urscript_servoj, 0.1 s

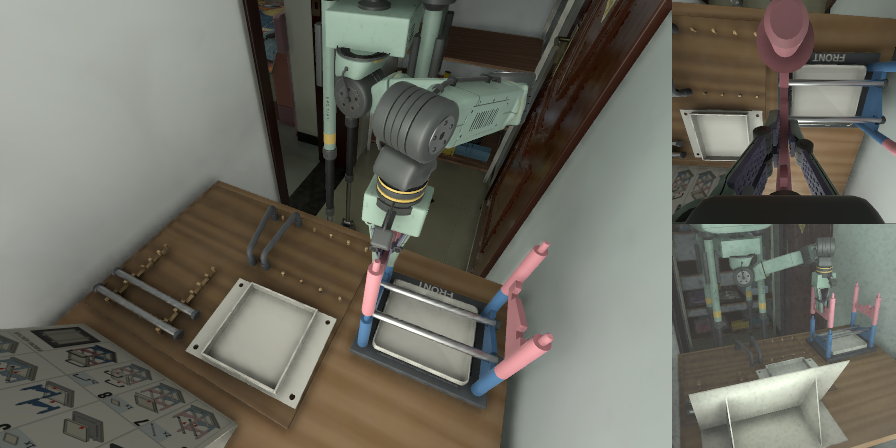R joints -71 105 74 94 -107 -105 156, 693 189 222, 0 -1 -100, 5 100 -1, 9. Torso joints 607. Base. Camera 1006 213 643, -62 -23 -75, -34 94 0
servoj([-1.2415, 1.8264, 1.2840, 1.6379, -1.8589, -1.8268, 2.7190])
rq_move(236)
set_torso([0.607])
set_base([0.000, 0.000, 0.0000])

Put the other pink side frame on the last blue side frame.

servoj([-1.2449, 1.8179, 1.2890, 1.6488, -1.8438, -1.8187, 2.7235])
rq_move(255)
set_base([0.000, 0.000, -0.0001])
